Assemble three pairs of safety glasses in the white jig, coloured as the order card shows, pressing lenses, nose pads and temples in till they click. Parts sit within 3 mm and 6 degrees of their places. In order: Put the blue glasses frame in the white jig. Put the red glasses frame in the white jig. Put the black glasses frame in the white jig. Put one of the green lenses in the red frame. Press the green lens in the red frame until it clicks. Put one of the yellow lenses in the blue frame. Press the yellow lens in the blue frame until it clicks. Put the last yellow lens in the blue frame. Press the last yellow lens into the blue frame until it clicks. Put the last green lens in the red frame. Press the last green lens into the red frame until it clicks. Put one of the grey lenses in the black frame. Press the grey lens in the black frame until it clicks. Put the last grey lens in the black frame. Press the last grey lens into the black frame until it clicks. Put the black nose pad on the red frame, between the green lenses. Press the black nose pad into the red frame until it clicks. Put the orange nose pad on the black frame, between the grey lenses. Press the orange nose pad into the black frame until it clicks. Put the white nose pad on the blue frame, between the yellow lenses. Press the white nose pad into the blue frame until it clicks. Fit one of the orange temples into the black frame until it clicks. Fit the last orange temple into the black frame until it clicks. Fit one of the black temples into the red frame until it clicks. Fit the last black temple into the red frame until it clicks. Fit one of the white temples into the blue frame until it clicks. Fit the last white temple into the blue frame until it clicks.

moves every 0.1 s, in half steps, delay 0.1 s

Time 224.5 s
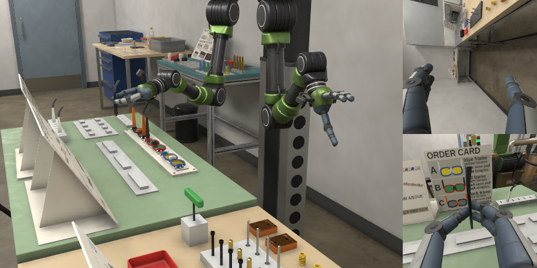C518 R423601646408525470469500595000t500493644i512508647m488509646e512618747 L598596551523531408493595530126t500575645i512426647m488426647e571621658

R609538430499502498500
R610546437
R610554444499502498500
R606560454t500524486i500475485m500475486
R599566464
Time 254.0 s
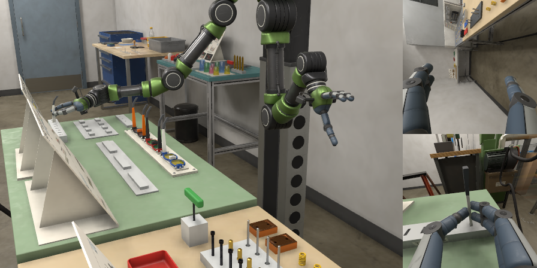C518 R337627719409523465464500593000t500491643i512507646m488507646e466601763 L598596551523531408493595530126t500575645i512426647m488426647e571621658

R501452502t500525485i500477487m500478488
R501462502
hold
R503488501
hold
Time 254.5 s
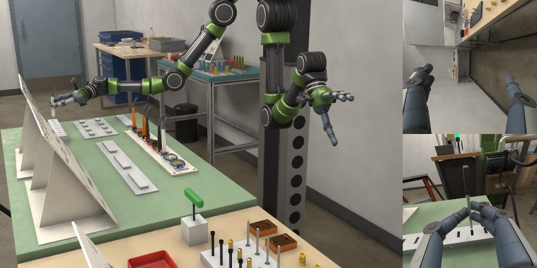C518 R336619719409523465464500593000t500491644i512507646m488507646e467601763 L598596551523531408493595530126t500575645i512426647m488426647e571621658

hold
hold
B500501500
B500510500
B499525500
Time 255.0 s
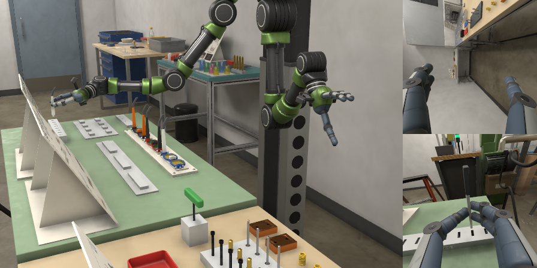C518 R337619719409523465464500593000t500491644i512507646m488507646e468602761 L598595551523531408493595530126t500575645i512426647m488426647e572621656

B499539500
B499547501
B499548501
B499539500
B499523500
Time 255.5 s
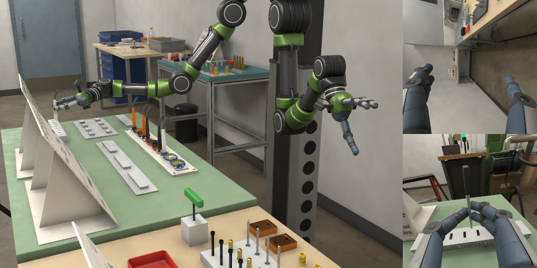C518 R347619698409523465464499593000t500491644i512507646m488507646e476602745 L608596530523532408492595531126t500575645i512426647m488426647e580621640

hold
hold
hold
hold
hold
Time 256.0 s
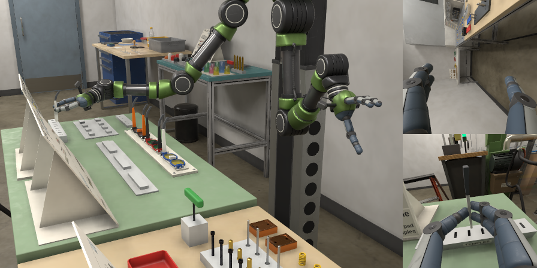C518 R347620698409523465464501593000t500491644i512507646m488507646e478601740 L608595530523531408493595530126t500575645i512426647m488426647e582621635

hold
hold
Rt500524486
R499500506
hold
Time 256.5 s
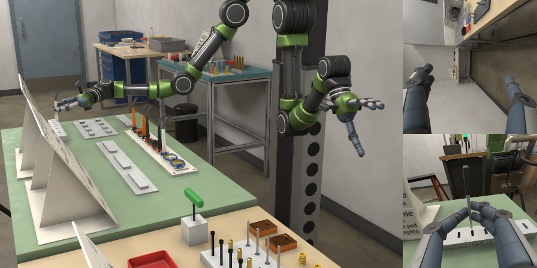C518 R348619696409523465464500593000t500491644i512507646m488507646e478602740 L609595528523531408493595530126t500575645i512426647m488426647e582621635

hold
hold
R513492491
R524484479
R545474457
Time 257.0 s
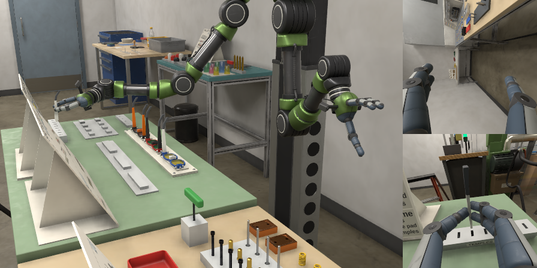C518 R348619695409523465464500593000t500491644i512507646m488507646e478602740 L609596528523531408493595530126t500575645i512426647m488426647e582621635

R563464437500502500500
R579458421
R586452414
R590452409500502500500
R589454407
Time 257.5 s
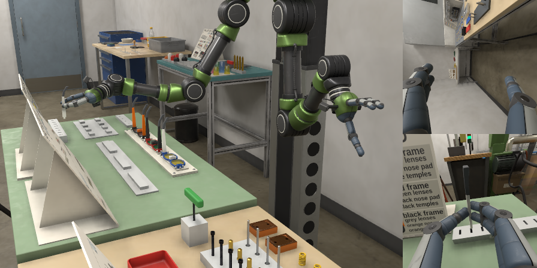C518 R364610679409524466465500594000t500491644i512507646m488507646e492610734 L609596528523531408492595530126t500575645i512426647m488426647e582621635

R591458406
R591460406500502500500
R591462406
R590462404
R591466403
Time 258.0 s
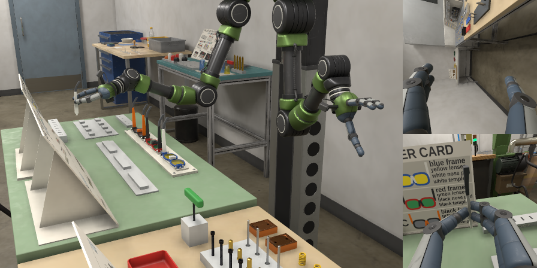C518 R381603661409524467466500594000t500491644i512507646m488507646e501613730 L609596528523531408492595530126t500575645i512426647m488426647e582621635

R591468403498502501500
R594474404
R595478405
R595480405500500500500t500524487i500476486m500477487
R598484406
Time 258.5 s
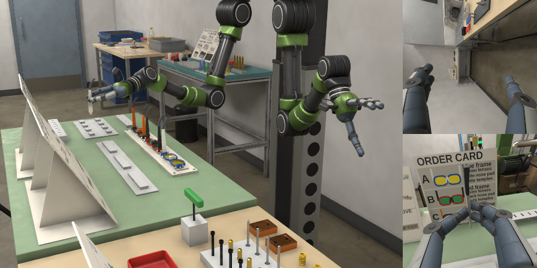C518 R401597640408524468467500595000t500491644i512507646m488507646e509615725 L609596528523531408492595530126t500575645i512426647m488426647e582621635

R598490406499502498500
R599494408
R600500409
R603504413500500500500
R605510416
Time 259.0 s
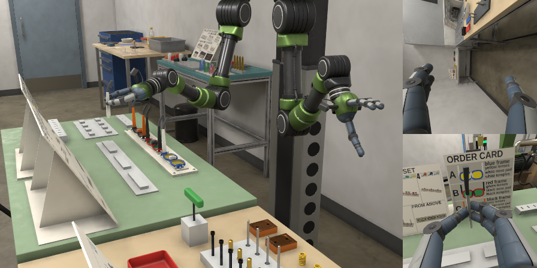C518 R423596618408525470469500595000t500491644i512507646m488507646e516615717 L609596528523531408492595530126t500575645i512426647m488426647e582621635

R606516418500502500500
R608522421
R608528424
R609534430500502500500
R610542434
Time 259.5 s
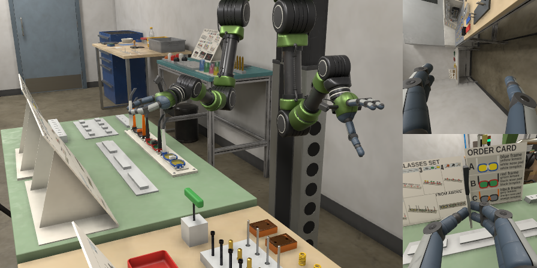C518 R443600602408525471470500595000t500491644i512507646m488507646e521614712 L609596528523531408492595530126t500575645i512426647m488426647e582621635

R611548439
R611552443499500498500
R611558450
R610562456501502497500
R600566463
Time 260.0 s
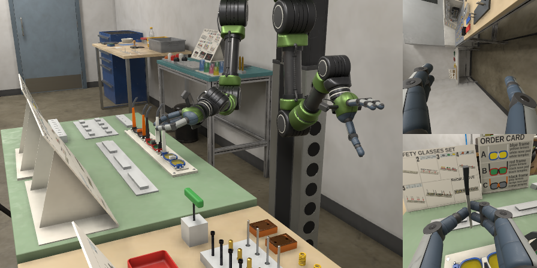C518 R469613589407525472471500596000t500491644i512507646m488507646e529613706 L609596528523531408492595530126t500575645i512426647m488426647e582621635

R589564470
R564554480
R542540491
R519522496
hold
